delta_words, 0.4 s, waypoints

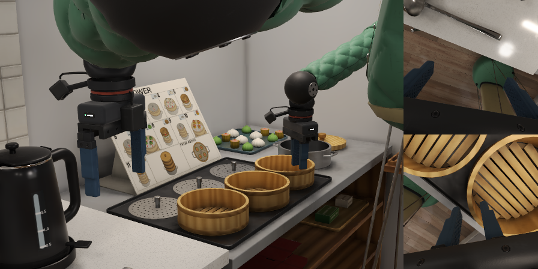R 260 443 1421, 0 100 0, -35 0 94, 30. L -135 264 794, 0 100 0, 45 0 89, 110. Base. Camera 529, 0 25 97, 100 1 0

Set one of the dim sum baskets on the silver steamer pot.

R down 37 away 1 tipaway 0 L right 0 B500500500
